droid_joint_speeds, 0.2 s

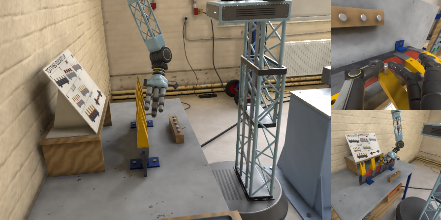R joints -9 72 5 127 -41 -44 -43, 469 250 148, 16 56 -82, -4 83 56, 8, tips 0 -17 175, 30 95 176, 0 15 177, -30 98 175. Torso joints 830. Camera 425 1503 660, -1 -93 -37, -100 2 -4

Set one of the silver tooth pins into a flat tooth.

[0.01, -0.01, 0.01, -0.06, -0.04, 0.06, 0.05, 1.00, 0.000, 0.000, 0.000, 0.000, 0.000, 0.000, 0.000, 0.000, 0.000, 0.000, 0.000, 0.000, 0.000]
